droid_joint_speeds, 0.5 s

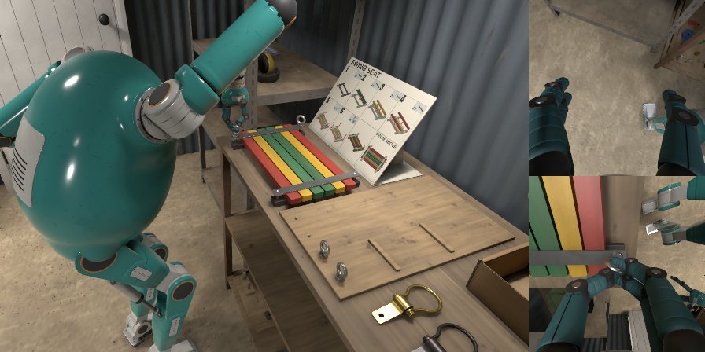R joints 151 43 -120 116 -60 51 97, 399 -28 894, -1 1 -100, -96 27 1, 0, tips 0 1 141, 12 -1 143, -12 -5 141. L joints -36 18 8 126 -149 37 -101, 163 372 583, 51 0 -86, 0 -100 0, 126, tips 0 75 145, 12 -74 147, -12 -74 147. Torso joints 398. Base. Camera -280 -917 1441, 57 61 -55, 75 -66 3

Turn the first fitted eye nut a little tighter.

[-0.05, 0.00, 0.02, -0.01, -0.05, 0.01, 0.11, 1.00, 0.000, 0.000, 0.000, 0.000, 0.000, 0.000, 0.000, 0.000, 0.000, 0.00, 0.00, 0.00, 0.00, 0.00, 0.00, 0.00, 0.00, 0.000, 0.000, 0.000, 0.000, 0.000, 0.000, 0.000, 0.000, 0.000, 0.001, 0.000, 0.000, 0.000]
